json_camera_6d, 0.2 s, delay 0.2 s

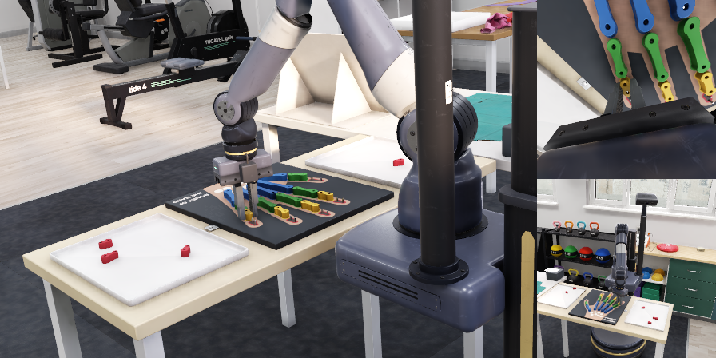R -43 67 1528, 9 94 32, 93 -20 32, 15. Base. Camera 1375, -10 -94 -32
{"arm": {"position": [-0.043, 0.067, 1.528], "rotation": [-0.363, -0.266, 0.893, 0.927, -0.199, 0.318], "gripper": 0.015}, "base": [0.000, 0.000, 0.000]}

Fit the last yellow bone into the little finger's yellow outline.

{"arm": {"position": [-0.043, 0.068, 1.528], "rotation": [-0.371, -0.264, 0.890, 0.924, -0.202, 0.325], "gripper": 0.030}, "base": [0.000, 0.000, 0.000]}
